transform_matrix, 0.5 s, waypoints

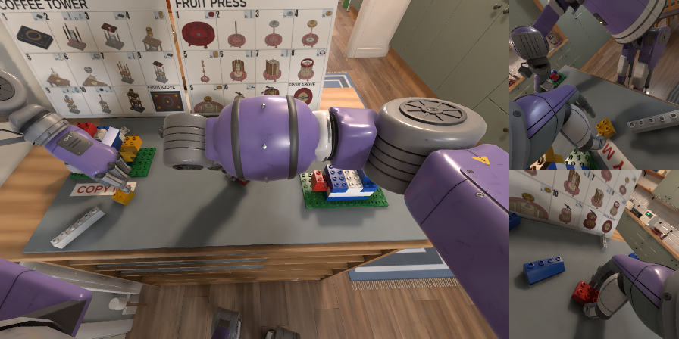R 419 127 29, 0 0 -100, 89 -47 0, 30, tips 15 23 124, 23 67 125, 7 68 125, -10 40 66. L 291 375 55, 0 0 -100, 7 100 0, 25, tips 15 -19 124, 15 -75 125, 6 -44 74, -10 -40 66. Base. Head 15 55. Camera 159 19 434, 55 15 -82, 26 -96 0
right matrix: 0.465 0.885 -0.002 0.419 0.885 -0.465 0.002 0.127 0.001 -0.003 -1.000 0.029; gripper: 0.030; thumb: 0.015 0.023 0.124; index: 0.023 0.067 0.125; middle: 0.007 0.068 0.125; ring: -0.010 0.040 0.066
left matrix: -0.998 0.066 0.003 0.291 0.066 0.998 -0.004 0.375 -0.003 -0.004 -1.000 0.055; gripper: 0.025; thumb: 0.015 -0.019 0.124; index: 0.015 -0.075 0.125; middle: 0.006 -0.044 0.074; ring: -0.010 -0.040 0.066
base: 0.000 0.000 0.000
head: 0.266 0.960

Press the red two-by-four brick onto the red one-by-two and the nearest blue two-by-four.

right matrix: 0.462 0.887 0.002 0.419 0.887 -0.462 -0.001 0.127 0.000 0.003 -1.000 0.038; gripper: 0.012; thumb: 0.016 0.042 0.120; index: 0.022 0.057 0.123; middle: 0.006 0.057 0.122; ring: -0.010 0.040 0.061
left gripper: 0.024; index: 0.015 -0.074 0.125; middle: 0.006 -0.043 0.073; ring: -0.010 -0.041 0.065
head: 0.261 0.960
